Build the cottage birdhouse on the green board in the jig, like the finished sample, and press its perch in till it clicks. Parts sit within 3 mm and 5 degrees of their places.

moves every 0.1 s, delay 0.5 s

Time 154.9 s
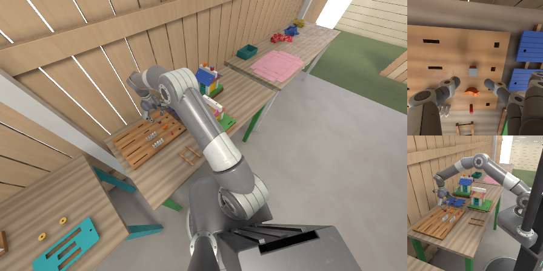C558 R423680403506600505569492572049t500458676i530620661m500529678r470625657e484570337

Rt500502501i500505496m500510503r500502498
Ri500505496
Rt500498501i500503497r500502498
R500505500t500507501m500492501
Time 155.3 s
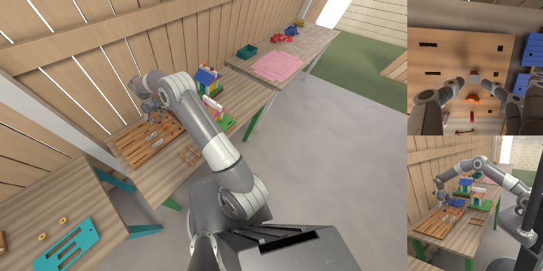C558 R423683403506600505569492572029t500467675i530619662m500519675r470622659e483571338

R500513500t500511500m500488500
R500518500t500508500m500493500
R500517500t500509498i500498502m500489496r500497502e501508506
R501512500t500517493i500493506m500473487r500493506e502506505
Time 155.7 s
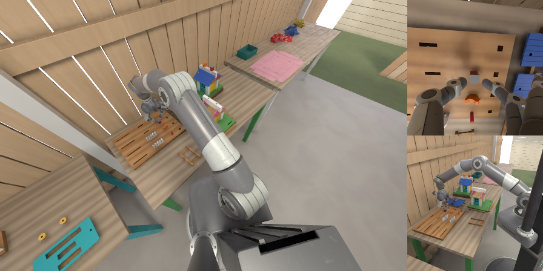C558 R423683403505600505569492572035t500469676i530624658m500528678r470624657e483571338

Rt500526488m500460478r500493506
R500501500t500526487i500492506m500461478r500492506
R500501500t500526487i500492506m500461478r500492506
Ri500492506r500492505
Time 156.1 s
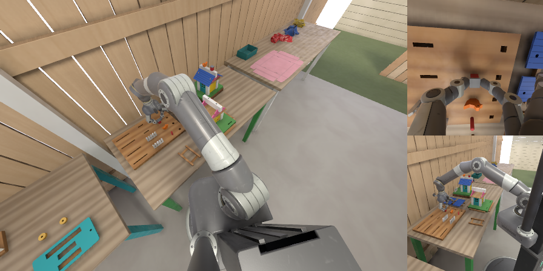C558 R423689403506600505569492572019t500477676i530624657m500519678r470624657e483575340

R500497500t500526488i500492505r500492505
R500490500i500492505r500492505
R505479501i500492505r500492505
R513468502i500492505r500492505
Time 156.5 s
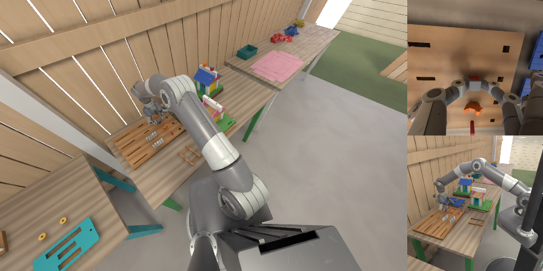C558 R423690403505600505569492572013t500480675i530615665m500516676r470614665e483575340

R525462504i500493504r500492504
R538458506r500492504
R546459507
R551462508
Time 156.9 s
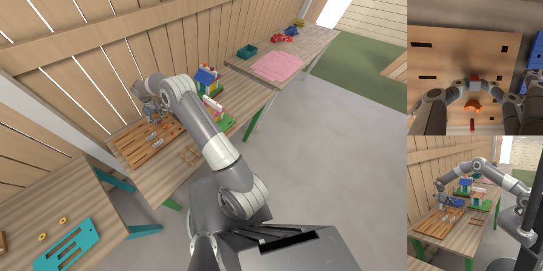C558 R423686403505600506569492572013t500480675i530605671m500516677r470605671e484572339

R553465509
R553466509499501499500
R554467509
R555469509
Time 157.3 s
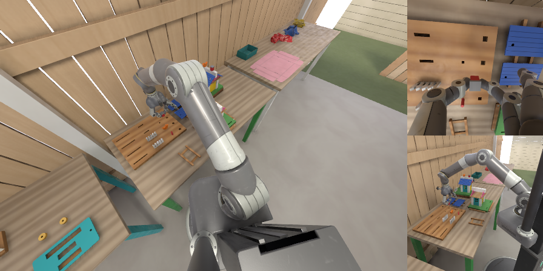C558 R438668406505600506569492572013t500480675i530599675m500516677r470596676e495557336

R556471509e531482490
R556472509
R557473510
R557475510
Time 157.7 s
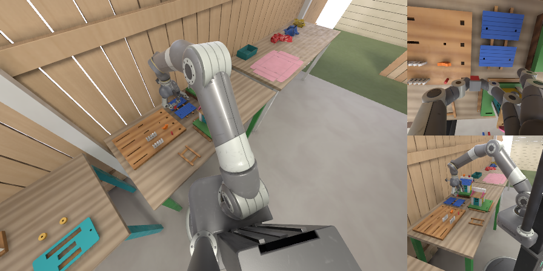C558 R462653410505600506570492571013t500480675i530599675m500516677r470595676e509545331

R555480509500501499500
R551485508
R539494506
R523507504
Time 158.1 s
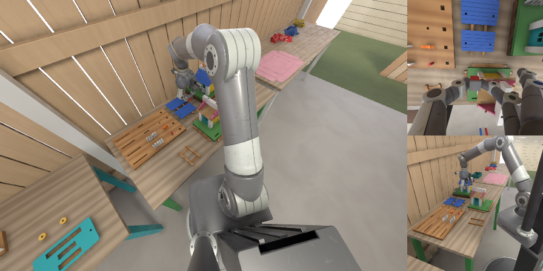C558 R486641414505600506570492571013t500480675i530599675m500516677r470595676e522538326

R510514502
R503512501
R501508500
R500505500
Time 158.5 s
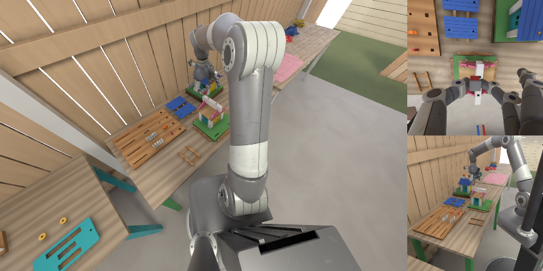C558 R508634418505600506570492571013t500480675i530599675m500516677r470595676e529535323

R499503500
hold
R500500500
hold
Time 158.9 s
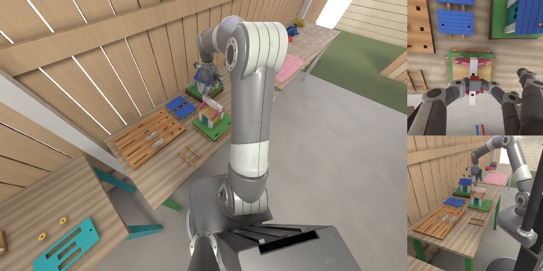C558 R511639419506600505570492571013t500480675i530599675m500516677r470595676e530536325

hold
hold
hold
hold
hold
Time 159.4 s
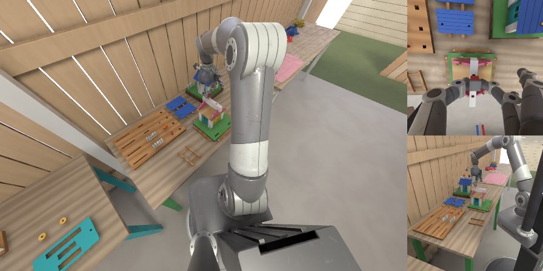C558 R511640419506600506570492571013t500480675i530599675m500516677r470595676e530536325

hold
R500503499
R500506499500499500500
R500508500
R500508500
R500507500
R500505500
R500504500
R500503499
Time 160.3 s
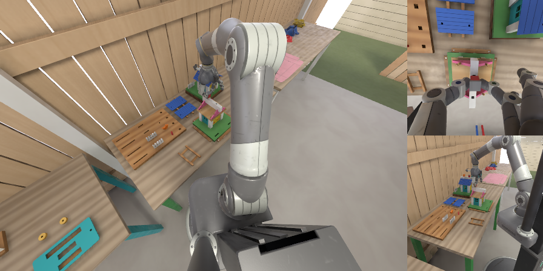C558 R511642418506600506570492571013t500480675i530599675m500516677r470595676e530536325

R500502499
R500501500
hold
hold
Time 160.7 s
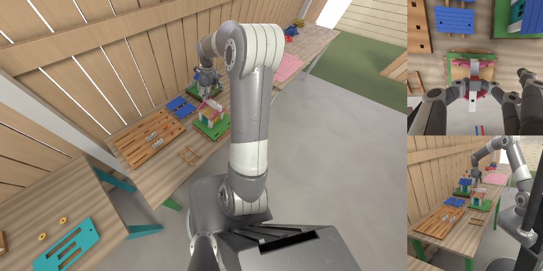C558 R511645419506600506570492571013t500480675i530599675m500516677r470595676e530537327

Rt500520491i500499500m500470485
Rt500507497m500489496
R500500500t500499500i500501500m500501500
Rt500498500i500501500m500502500
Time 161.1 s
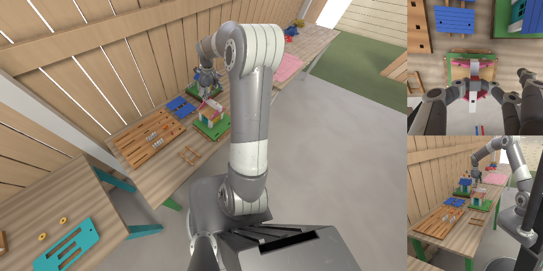C558 R511645419506600506570492571014t500480675i530597675m500517677r470595676e530537327

Rt500497500m500502500
Rt500496500m500503500
Rt500487500i500512492m500513500r500515492
Rt500489501i500519488m500512501r500520489
Ri500520487r500520488
Ri500514490r500515489
Ri500507494r500510492
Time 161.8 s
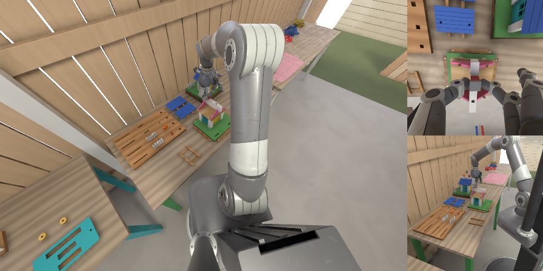C558 R511645418506600506570492571021t500476675i530599675m500520677r470595676e530537327

Ri500504496m500501500r500507494
R500499500i500503497
Rr500502498
R500497500
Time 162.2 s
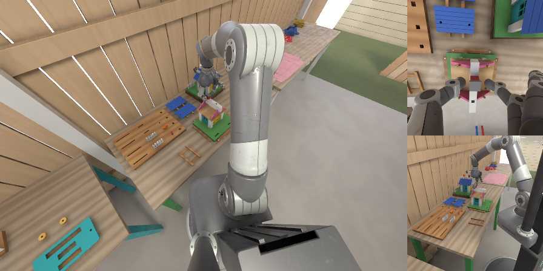C558 R511645418506600506570492571042t500466676i530620661m500531678r470617664e530537327

R500492500r500501499
R500485500t500504500m500496500
R496479498500497501500t500505500m500495500
R489477496499493501500
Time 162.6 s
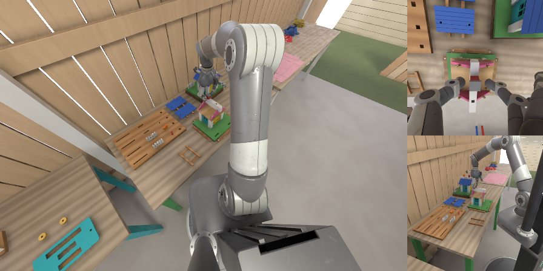C558 R511645418506600506570492571043t500466676i530624658m500532678r470624658e530537327

R477486491499486500500t500501500m500499500
R465499487499479500500t500507498i500498502m500489497r500498502
R457510484499474500500t500503500i500501500m500497500r500501500
R455516484500473500500t500509498i500498502m500487496r500498502e495502502
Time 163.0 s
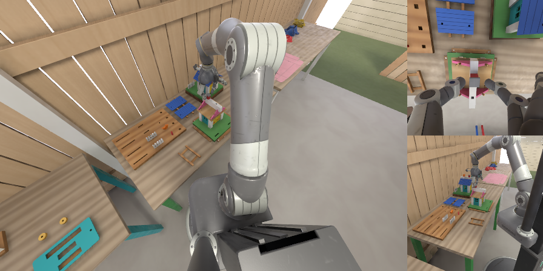C558 R510639418505600506568492573038t500468676i530624657m500529678r470624657e530536324

R455521483500473501500t500499501i500501499m500503501r500501499
R455523484499473501500t500498501
R455525484499473501500
R455526484500473501500
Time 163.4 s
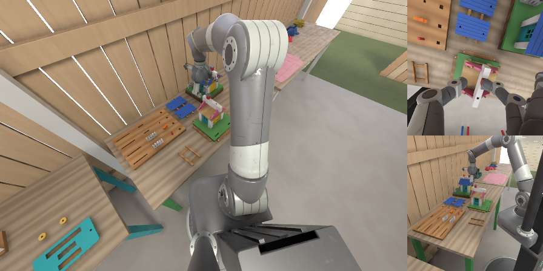C558 R499636414504600506549493587028t500472675i530624658m500523677r470624658e528534322

R457527483501473501500m500501501
R457528484501474501500
R457530484501474501500
R458531485501474501500
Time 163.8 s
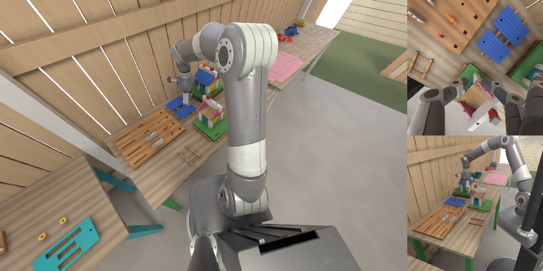C558 R478645407501600506509494599027t500474675i530623659m500524677r470623659e525536324

R459532484502475501500
R460534485502476501500
R468533488501481501500
R477530492501486501500
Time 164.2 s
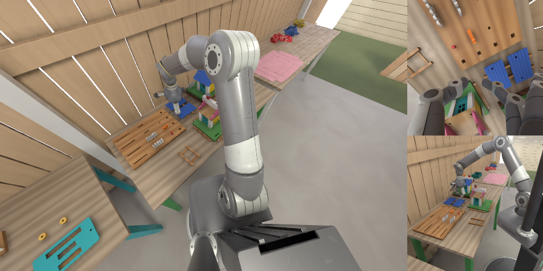C558 R459658399497600506468494594029t500473676i530623659m500525678r470623659e519541329

R489521496501493501500
R497513498
R500507500
R501504500
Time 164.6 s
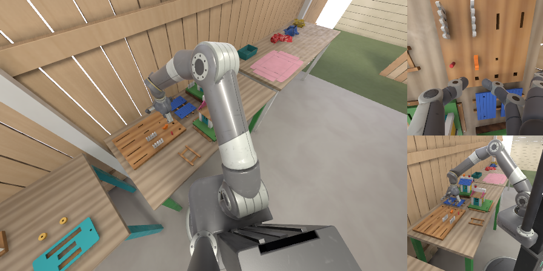C558 R441673392494600506435492576029t500473676i530623659m500525678r470623659e511549336

hold
hold
hold
R500505501
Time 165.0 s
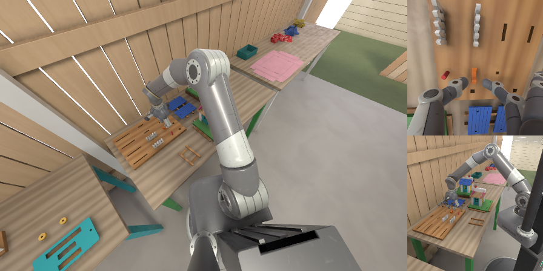C558 R437681391493600506428491569029t500473676i530623659m500525678r470623659e506554339

R500510500t500504500i500502498m500495500r500502498
R501515500t500505500
R501517500m500494500
R500514500t500505500m500494500
R500509500t500505500m500494500e501506505
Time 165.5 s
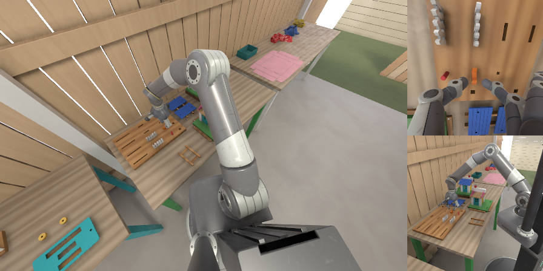C558 R437682391493600507429490569029t500473676i530623659m500525678r470623659e506555340

R500504500t500505500m500494500
Rt500505500m500494500
Rt500505500m500494500
Rt500504498m500491496r500502498
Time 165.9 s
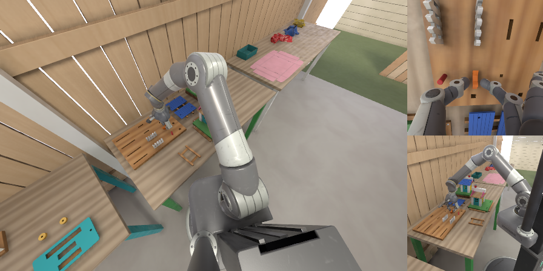C558 R437688391493600506429491570021t500477676i530622660m500521678r470622660e505558341

R500499500t500514493i500499500m500475487r500499501
R500493500t500524487i500496504m500461476r500496504
R502485500t500527486i500493506m500459474r500493506
R510477501i500493505r500492506
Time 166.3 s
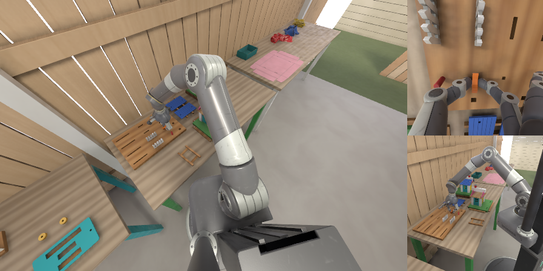C558 R437690391493600506429491569009t500482676i530622660m500514679r470622660e505559343

R520470503i500493505r500492506
R534465506i500493504r500493505
R545462508i500493504r500494504
R550463509i500493504
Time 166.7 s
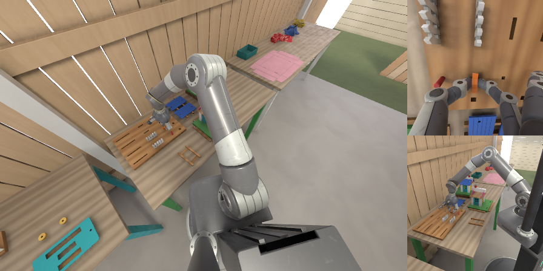C558 R437688391493600506429490569005t500484675i530617663m500512678r470618663e506558341

R551464509i500492504
R553466509i500493504r500497502
R553467509i500494503m500459474
R554468509i500495502
